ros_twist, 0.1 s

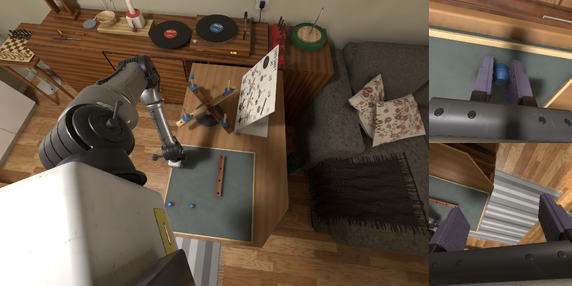R 545 -252 513, 0 0 -100, 0 -100 0, 94. L 117 362 22, 0 0 -100, 51 86 0, 21. Base. Head 66 68. Camera 183 52 907, 16 35 -93, 91 -41 0

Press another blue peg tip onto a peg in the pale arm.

right_twist: {linear: {x: 0.000, y: 0.000, z: 0.000}, angular: {x: 0.00, y: 0.00, z: 0.00}}
right_gripper: {position: 0.094}
left_twist: {linear: {x: 0.069, y: 0.040, z: 0.112}, angular: {x: 0.00, y: 0.00, z: -0.18}}
left_gripper: {position: 0.000}
cmd_vel: {linear: {x: 0.000, y: 0.000}, angular: {z: 0.00}}
head: {pan: 0.00, tilt: 0.00}
